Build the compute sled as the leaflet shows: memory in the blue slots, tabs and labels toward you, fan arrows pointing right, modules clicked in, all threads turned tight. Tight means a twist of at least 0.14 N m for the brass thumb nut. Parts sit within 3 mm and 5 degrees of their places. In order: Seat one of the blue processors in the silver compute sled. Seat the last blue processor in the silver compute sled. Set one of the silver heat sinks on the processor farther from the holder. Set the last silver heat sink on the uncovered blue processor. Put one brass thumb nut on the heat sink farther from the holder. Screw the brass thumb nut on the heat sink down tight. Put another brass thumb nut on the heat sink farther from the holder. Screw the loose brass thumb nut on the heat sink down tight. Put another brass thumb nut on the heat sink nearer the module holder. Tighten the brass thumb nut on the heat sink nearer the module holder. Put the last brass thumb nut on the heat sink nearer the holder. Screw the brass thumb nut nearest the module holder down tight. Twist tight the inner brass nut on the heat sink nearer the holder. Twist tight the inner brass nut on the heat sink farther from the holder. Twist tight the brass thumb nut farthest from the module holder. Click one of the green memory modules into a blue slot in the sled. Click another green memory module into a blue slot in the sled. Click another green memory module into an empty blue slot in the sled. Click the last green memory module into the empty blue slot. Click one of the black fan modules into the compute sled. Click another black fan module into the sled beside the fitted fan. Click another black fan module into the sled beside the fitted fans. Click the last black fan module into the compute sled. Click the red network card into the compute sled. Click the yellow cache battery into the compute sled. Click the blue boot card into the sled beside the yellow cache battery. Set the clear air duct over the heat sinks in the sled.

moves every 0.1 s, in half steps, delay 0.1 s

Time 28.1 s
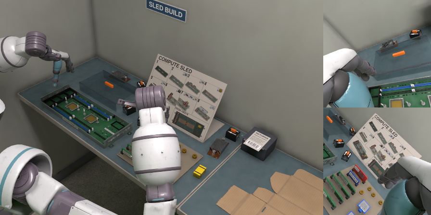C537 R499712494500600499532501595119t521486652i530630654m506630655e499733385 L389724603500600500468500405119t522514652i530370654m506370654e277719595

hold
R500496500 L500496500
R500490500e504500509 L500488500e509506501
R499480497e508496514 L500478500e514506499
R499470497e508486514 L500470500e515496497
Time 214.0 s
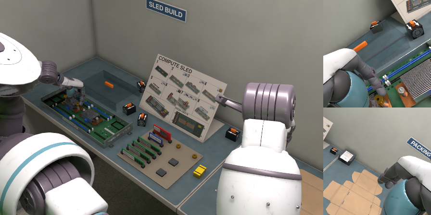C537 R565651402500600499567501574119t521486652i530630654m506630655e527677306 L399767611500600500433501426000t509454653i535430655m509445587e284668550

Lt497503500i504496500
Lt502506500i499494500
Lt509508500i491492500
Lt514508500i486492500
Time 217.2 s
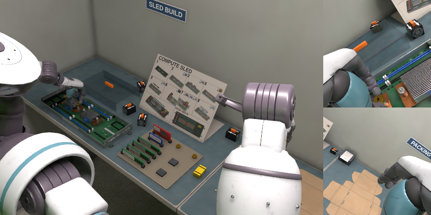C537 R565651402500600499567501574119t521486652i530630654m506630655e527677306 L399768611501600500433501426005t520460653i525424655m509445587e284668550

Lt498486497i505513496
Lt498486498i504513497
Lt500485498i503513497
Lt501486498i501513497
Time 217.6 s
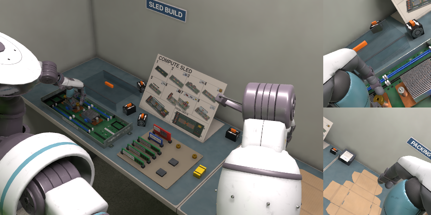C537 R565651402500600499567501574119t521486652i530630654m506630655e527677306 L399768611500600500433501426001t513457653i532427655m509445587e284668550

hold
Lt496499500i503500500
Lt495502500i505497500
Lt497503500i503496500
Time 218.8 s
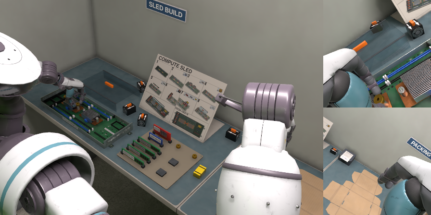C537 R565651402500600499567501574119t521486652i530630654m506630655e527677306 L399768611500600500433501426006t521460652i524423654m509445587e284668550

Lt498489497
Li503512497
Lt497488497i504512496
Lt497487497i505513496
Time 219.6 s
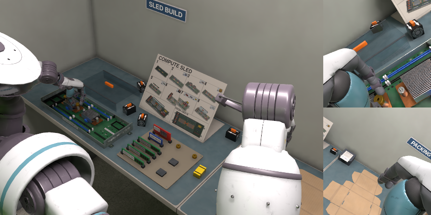C537 R565651402500600499567501574119t521486652i530630654m506630655e527677306 L399767611500600500433501426000t512456653i534428655m509445587e284668550

Lt497497500i503501500
Lt495501500i504498500
Li504497500
Lt501504500i500495500
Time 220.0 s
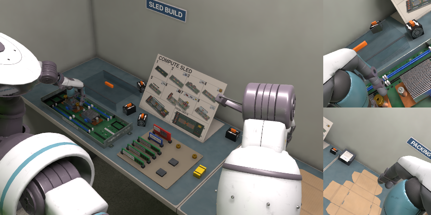C537 R565651402500600499567501574119t521486652i530630654m506630655e527677306 L399767611500600500433501426000t507455653i538430655m509445587e284668550

Lt508507500i493492500
Lt513509500i487492500
Lt514507500i487494500
Lt509501499i491501499
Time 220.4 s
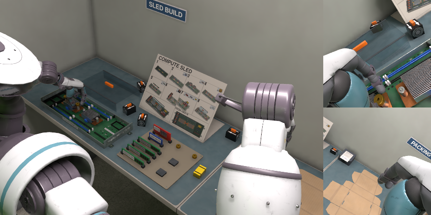C537 R565651402500600499567501574119t521486652i530630654m506630655e527677306 L399768611500600500433501426007t513461653i532421655m509445587e284668550

Lt505493498i497508498
Lt502487497i500513497
Lt499488497i502513497
hold
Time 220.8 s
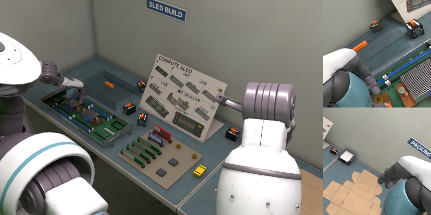C537 R565651402500600499567501574119t521486652i530630654m506630655e527677306 L399768611500600500433501426006t522460652i524423654m509445587e284668550

Lt498488497i503512497
Lt498488498i504512497
Lt498487498i505512497
Lt498486498i505513497
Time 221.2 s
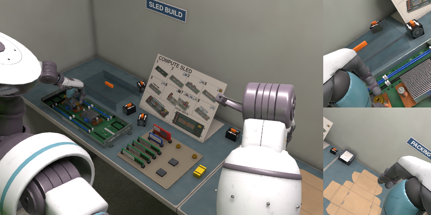C537 R565651402500600499567501574119t521486652i530630654m506630655e527677306 L399768611500600500433501426004t518459652i526424655m509445587e284668550

Lt499486498i504513497
Lt500486498i502513497
Lt501486498i500513497
Lt497497500i503502500
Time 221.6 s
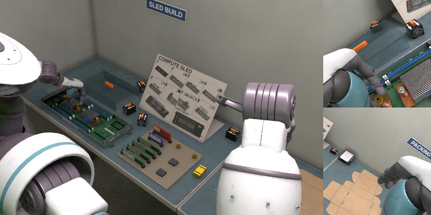C537 R565651402500600499567501574119t521486652i530630654m506630655e527677306 L399767611500600500433501426000t511455653i534428655m509445587e284668550

Lt496500500i504500500
Lt496501499i505498499
Lt498503500i501496500
Lt504507500i495493500
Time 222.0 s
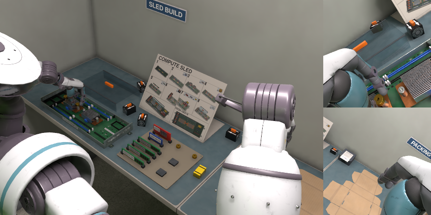C537 R565651402500600499567501574119t521486652i530630654m506630655e527677306 L399768611500600500433501426000t506455653i540429655m509445587e284668550

Lt511509500i489492500
Lt515508500i487493500
Lt511503500i490498500
L500502500t506496499i495505499
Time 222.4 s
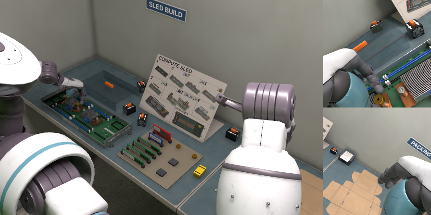C537 R565651402500600499567501574119t521486652i530630654m506630655e527677306 L399768611500600500433501426011t518464653i527420655m509445587e284668550

Lt503489498i499511498
Lt502486497i501513497
Lt499489497i502512497
Lt498489497
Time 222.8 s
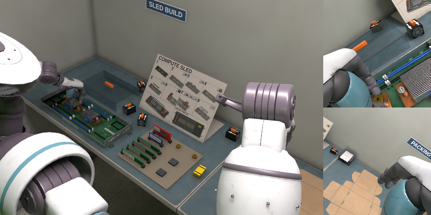C537 R565651402500600499567501574119t521486652i530630654m506630655e527677306 L399768611500600500433501426005t522460653i524424655m509445587e284668550

Lt498489497i504512497
Lt497488498i505512497
Lt497487498i505513497
Lt497486498i504513497
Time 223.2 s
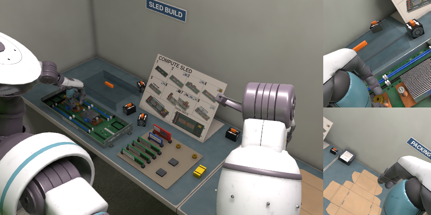C537 R565651402500600499567501574119t521486652i530630654m506630655e527677306 L399768611500600500433501426003t516459653i530425655m509445587e284668550

Lt499485497i503514496
Lt500485497
Li500513496
Lt496498500i503501500
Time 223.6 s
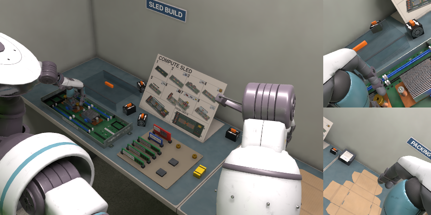C537 R565651402500600499567501574119t521486652i530630654m506630655e527677306 L399768611500600500433501426000t510455653i535429655m509445587e284668550

Lt495501500i505498500
Lt496502500i503496500
Lt501505500i498494500
Lt509508500i491492500
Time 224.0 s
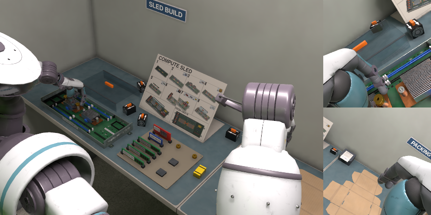C537 R565651402500600499567501574119t521486652i530630654m506630655e527677306 L399768611500600500433501426000t505456653i540428655m509445587e284668550

Lt515508500i487492500
Lt514505500i488496500
Lt508499499i493502499
Lt504491498i498509498
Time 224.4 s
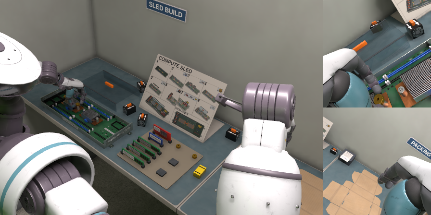C537 R565651402500600499567501574119t521486652i530630654m506630655e527677306 L399768611500600500433501426011t521464653i525419655m509445587e284668550

Lt502487498i501513498
Lt499488498i502513498
hold
Lt498488497i503512497
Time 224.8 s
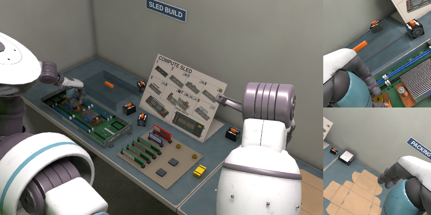C537 R565651402500600499567501574119t521486652i530630654m506630655e527677306 L399768611501600500433501426006t521460653i525423655m509445587e284668550

Lt497487497i504513496
Lt496486497i504513496
Lt497486497i504514496
Lt499485498i503513497
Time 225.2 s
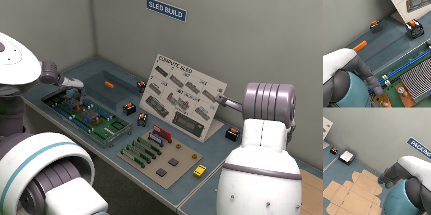C537 R565651402500600499567501574119t521486652i530630654m506630655e527677306 L399768611500600500433501426002t514457653i530426655m509445587e284668550

Lt500486498i502513497
Lt502486498i501513497
Lt497498500i503502500
Lt496501500i504499500
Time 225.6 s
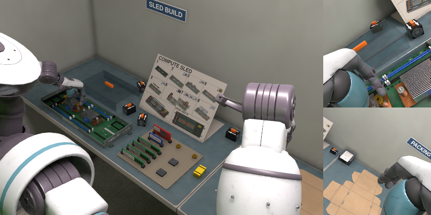C537 R565651402500600499567501574119t521486652i530630654m506630655e527677306 L399768611500600500433501426000t508454653i536430655m509445587e284668550

Lt496502500i504497500
Lt500504500i501495500
Lt506507500i495493500
Lt512509500i488492500
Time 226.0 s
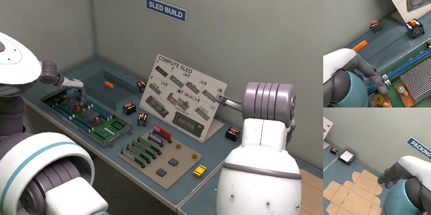C537 R565651402500600499567501574119t521486652i530630654m506630655e527677306 L399768611500600500433501426000t506456653i539426655m509445587e284668550

Lt514507500i486494500
Lt510502499i490499499
Lt506494499i496506499
Lt503488498i500512498
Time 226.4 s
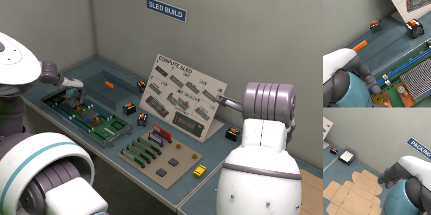C537 R565651402500600499567501574119t521486652i530630654m506630655e527677306 L399768611500600500433501426008t521462652i524422655m509445587e284668550

Lt502487498i501513498
Lt499489497i502512497
Lt498489497i503512497
Lt497488497i504512496
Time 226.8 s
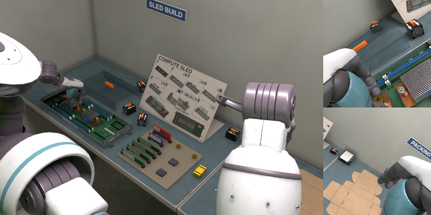C537 R565651402500600499567501574119t521486652i530630654m506630655e527677306 L399768611500600500433501426005t521459653i524424655m509445587e284668550

Lt497488497i505512496
Lt497486497i505513496
Lt497485498i504513497
Lt498485498i503514497
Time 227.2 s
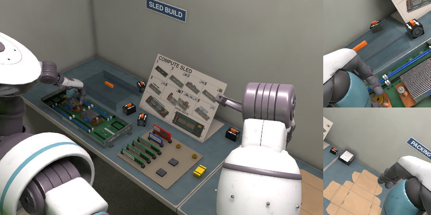C537 R565651402500600499567501574119t521486652i530630654m506630655e527677306 L399768611500600500433501426002t515458653i531426655m509445587e284668550

Lt500485498
Li500513496
Lt496499500i503500500
Lt495501500i505498500
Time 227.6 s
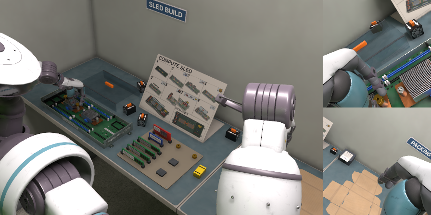C537 R565651402500600499567501574119t521486652i530630654m506630655e527677306 L399768611500600500433501426000t508454653i536430655m509445587e284668550

Lt497503500i503496500
Lt503506500i497494500
Lt510508500i490492500
Lt515508500i486493500
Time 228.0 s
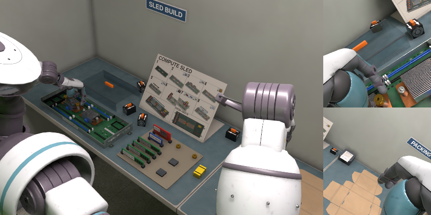C537 R565651402500600499567501574119t521486652i530630654m506630655e527677306 L399768611500600500433501426005t509459653i535423655m509445587e284668550

Lt513504499i489497499
Lt508498499i494503499
Lt504491498i499510498
Lt502487498i501513498
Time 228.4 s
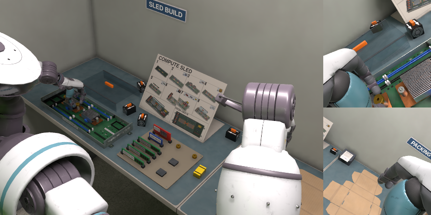C537 R565651402500600499567501574119t521486652i530630654m506630655e527677306 L399768611500600500433501426008t522462653i524422654m509445587e284668550

Lt499488497i502513497
Lt498488497
Lt497488497i503512497
Lt497488497i504513496
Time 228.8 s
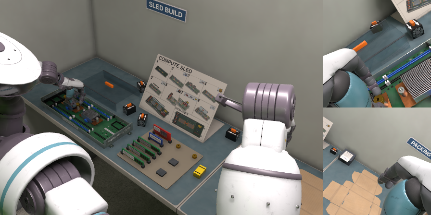C537 R565651402500600499567501574119t521486652i530630654m506630655e527677306 L399768611501600500433501426005t519459653i525424655m509445587e284668550

Lt497487497i505513496
Lt498486498i505513497
Lt499485498i504513497
Lt500485498i502513497
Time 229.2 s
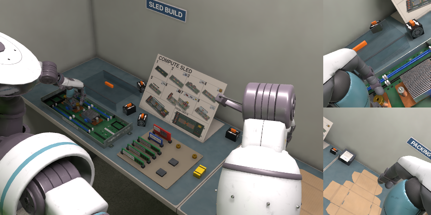C537 R565651402500600499567501574119t521486652i530630654m506630655e527677306 L399768611500600500433501426000t512456653i533427655m509445587e284668550

Li500513497
Lt497498500i503501500
Lt496501500i505498500
Lt496502500
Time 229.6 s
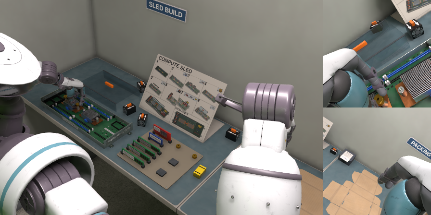C537 R565651402500600499567501574119t521486652i530630654m506630655e527677306 L399768611500600500433501426000t508454653i537430655m509445587e284668550

Lt501505500i500495500
Lt507508500i492492500
Lt513509500i487492500
Lt514507500i487494500
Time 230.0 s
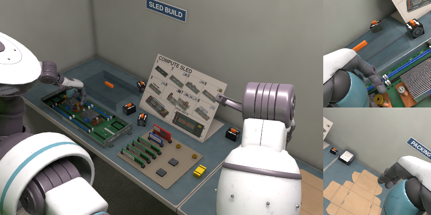C537 R565651402500600499567501574119t521486652i530630654m506630655e527677306 L399768611500600500433501426007t513461653i532421655m509445587e284668550

Lt510501499i492501499
Lt505493498i497508498
Lt502487498i500513498
Lt499488498i502513498
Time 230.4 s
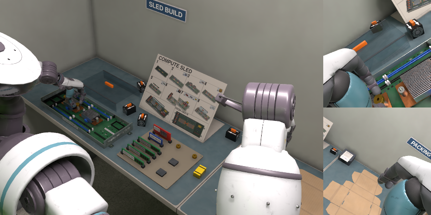C537 R565651402500600499567501574119t521486652i530630654m506630655e527677306 L399768611500600500433501426006t522461652i524423654m509445587e284668550

Lt498489498
Lt498489497i503511496
Lt497488497i503512496
Lt497487497i505512496
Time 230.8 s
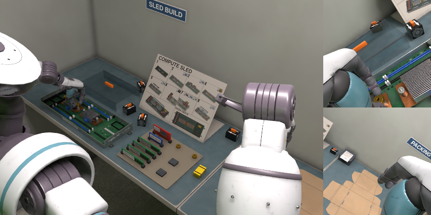C537 R565651402500600499567501574119t521486652i530630654m506630655e527677306 L399768611500600500433501426004t520459653i525424655m509445587e284668550

Lt497486498i505513497
Lt497485498i504514497
Lt498485498i502514497
Lt501485497i501514496
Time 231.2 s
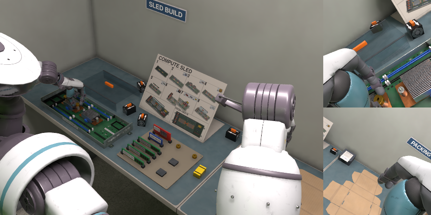C537 R565651402500600499567501574119t521486652i530630654m506630655e527677306 L399768611500600500433501426000t511456653i534428655m509445587e284668550

Lt497497499i503503499
Lt496500500i504499500
Lt495501500i504497500
Lt498502500i501496500
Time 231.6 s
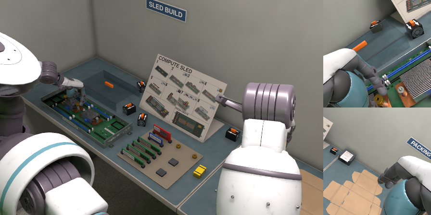C537 R565651402500600499567501574119t521486652i530630654m506630655e527677306 L399768611500600500433500426000t507455653i538429655m509445587e284668550

Lt505506500i496493500
Lt511508500i489492500
Lt515508500i487493500
Lt511503500i489498500
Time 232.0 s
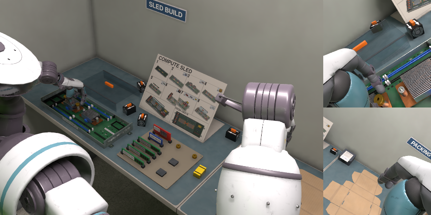C537 R565651402500600499567501574119t521486652i530630654m506630655e527677306 L399768611500600500433501426008t513461653i532421655m509445587e284668550

Lt507496499i495505499
Lt503489498i499512498
Lt502487497i501513497
Lt499488497i502513497
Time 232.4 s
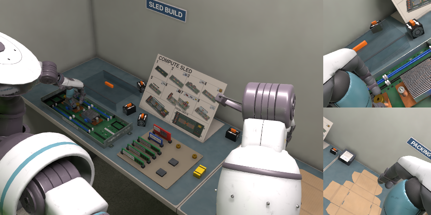C537 R565651402500600499567501574119t521486652i530630654m506630655e527677306 L399768611500600500433501426006t522461653i524423655m509445587e284668550

Lt498488497i503512497
Lt497488497i504512497
Lt497487497i505513496
Lt496486497
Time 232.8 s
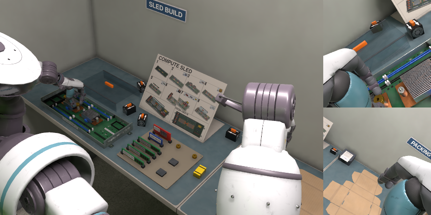C537 R565651402500600499567501574119t521486652i530630654m506630655e527677306 L399768611500600500433501426005t519460653i526423655m509445587e284668550

Lt497485497i504514496
Lt498485498i503514497
Lt499485498i502515497
Lt500485497
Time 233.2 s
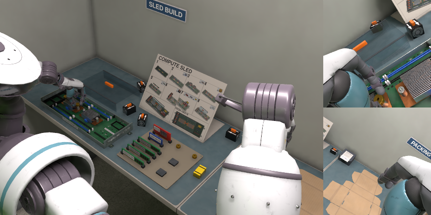C537 R565651402500600499567501574119t521486652i530630654m506630655e527677306 L399768611500600500433501426000t513457654i535429655m509445587e284668550

Lt493497499i503501500
Lt492499499i505497500
Lt493500499i504496500
Lt501504499i499494499
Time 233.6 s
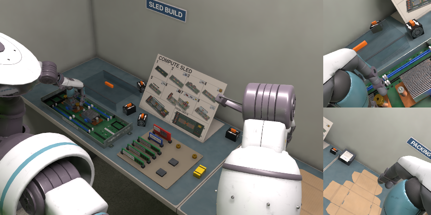C537 R565651402500600499567501574119t521486652i530630654m506630655e527677306 L399768611500600500433501426000t505455653i539428655m509445587e284668550

Lt509508500i492492500
Lt514509500i487492500
Lt513505500i488496500
Lt508499499i492502499
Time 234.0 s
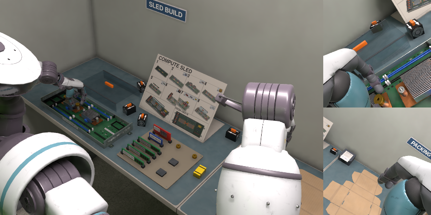C537 R565651402500600499567501574119t521486652i530630654m506630655e527677306 L399768611500600500433501426010t517463653i529420655m509445587e284668550

L500502500t504491498i497509498
Lt502487498i500513498
Lt499488498i502513498
hold
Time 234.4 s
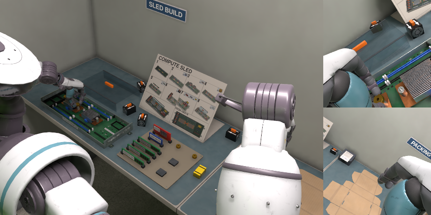C537 R565651402500600499567501574119t521486652i530630654m506630655e527677306 L399768611501600500433501426005t521460653i524424655m509445587e284668550

Lt498488497i503512497
Lt498488497i505512496
Lt497487497i506513496
Lt496486497i505513496
Lt496485497i503514496
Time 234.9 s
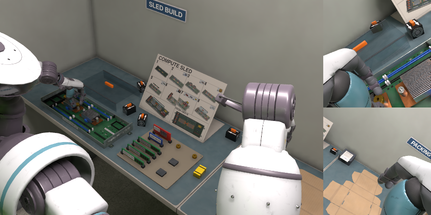C537 R565651402500600499567501574119t521486652i530630654m506630655e527677306 L399768611500600500433501426004t519459653i529425655m509445587e284668550

Lt497485498i502514497
Lt499485498i501514497
Lt494496499i503504499
Lt493499499i504500500
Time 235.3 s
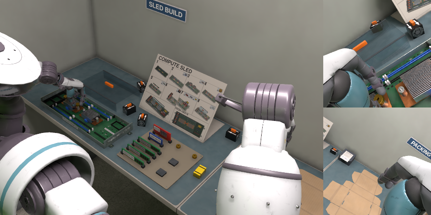C537 R565651402500600499567501574119t521486652i530630654m506630655e527677306 L399768611500600500433501426000t512456654i535428656m509445587e284668550

Lt493500499i504497500
L500500504t498503499i501495500
Lt506507500i495493500
Lt512508500i488492500
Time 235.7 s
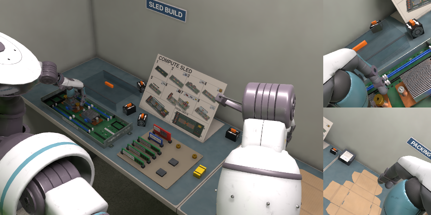C537 R565651402500600499567501574119t521486652i530630654m506630655e527677306 L399768611500600500433501426000t505456653i539427655m509445587e284668550

Lt514507500i486494500
Lt510502499i490499499
Lt506494499i496506499
Lt503488498i500512498
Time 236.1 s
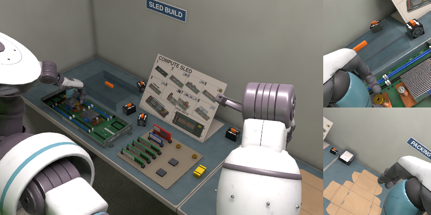C537 R565651402500600499567501574119t521486652i530630654m506630655e527677306 L399768611500600500433501426011t520463653i525420655m509445587e284668550

Lt502487498i501513498
Lt499488497i502512497
Lt498488497i503512497
Lt497488497i504513496
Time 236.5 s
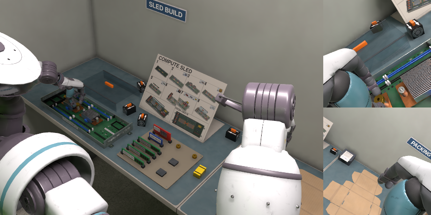C537 R565651402500600499567501574119t521486652i530630654m506630655e527677306 L399768611501600500433501426006t521460653i524423655m509445587e284668550

Lt497487497i505513496
Lt496486497i505514496
Lt496485497i505514496
Lt496484498i503514497
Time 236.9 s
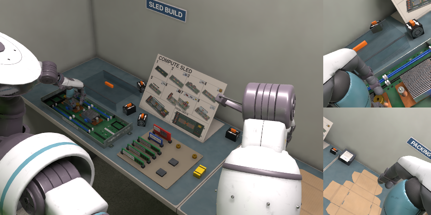C537 R565651402500600499567501574119t521486652i530630654m506630655e527677306 L399768611500600500433501426003t516458653i530425655m509445587e284668550

Li502514497
Lt500486497
Lt494498499i503501499
Lt492500499i504499499
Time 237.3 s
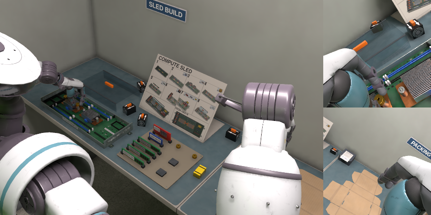C537 R565651402500600499567501574119t521486652i530630654m506630655e527677306 L399768611500600500433501426000t511455654i537429655m509445587e284668550

Lt495502499i503497500
Lt502505499i497494500
Lt510508500i490492500
Lt514508500i486493500
